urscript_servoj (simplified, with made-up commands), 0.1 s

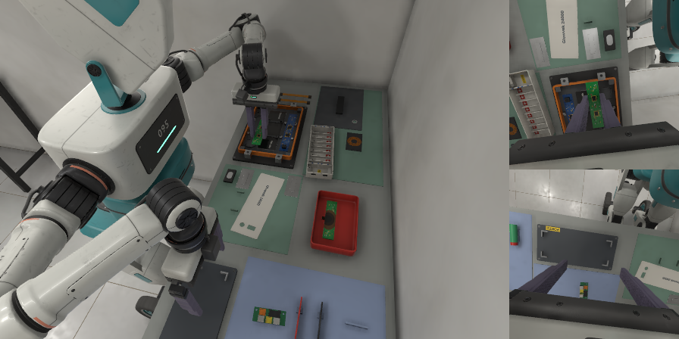R joints 133 63 -112 124 -65 93 -123, 343 -261 906, 0 1 -100, -3 100 1, 128. L joints 100 61 -79 133 -73 100 -14, 315 224 871, 1 -1 -100, -100 -3 -1, 27. Torso joints 209. Base. Camera 545 -468 1519, -23 62 -75, 96 28 -6
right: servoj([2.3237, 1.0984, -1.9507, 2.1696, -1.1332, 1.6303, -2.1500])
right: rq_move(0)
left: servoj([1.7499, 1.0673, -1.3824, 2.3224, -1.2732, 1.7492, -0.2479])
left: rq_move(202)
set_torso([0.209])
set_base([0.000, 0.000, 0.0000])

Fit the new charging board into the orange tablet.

right: servoj([2.3238, 1.0971, -1.9508, 2.1698, -1.1340, 1.6308, -2.1490])
left: servoj([1.7141, 1.2741, -1.3656, 2.4041, -1.2850, 1.7643, -0.3769])
left: rq_move(255)
set_base([0.000, 0.000, -0.0001])
